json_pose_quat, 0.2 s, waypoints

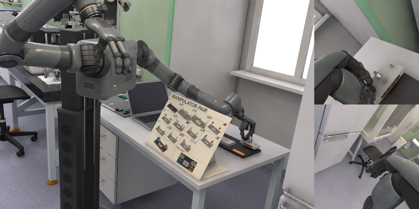R 337 -447 532, 0 1 -100, 98 -19 0, 96, tips 17 -13 122, 29 106 123, 6 107 125, -18 107 121. L 658 392 71, 0 0 -100, -72 -69 0, 13, tips 17 -31 123, 25 -61 125, 6 -61 125, -14 -42 56. Base. Camera 818 -1221 715, -37 88 -31, 91 41 7
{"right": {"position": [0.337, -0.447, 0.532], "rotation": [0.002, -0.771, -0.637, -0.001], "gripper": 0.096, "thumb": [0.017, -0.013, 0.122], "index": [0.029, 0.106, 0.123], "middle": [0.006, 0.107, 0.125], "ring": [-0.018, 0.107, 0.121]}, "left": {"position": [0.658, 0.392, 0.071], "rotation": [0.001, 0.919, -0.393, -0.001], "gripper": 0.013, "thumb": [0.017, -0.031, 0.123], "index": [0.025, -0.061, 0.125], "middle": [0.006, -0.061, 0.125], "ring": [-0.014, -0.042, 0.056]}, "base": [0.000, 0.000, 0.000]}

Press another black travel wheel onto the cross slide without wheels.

{"right": {"position": [0.337, -0.447, 0.531], "index": [0.029, 0.106, 0.124]}, "left": {"position": [0.659, 0.392, 0.067], "gripper": 0.000, "thumb": [0.019, -0.050, 0.117], "index": [0.024, -0.050, 0.121], "middle": [0.006, -0.053, 0.121], "ring": [-0.013, -0.042, 0.056]}}
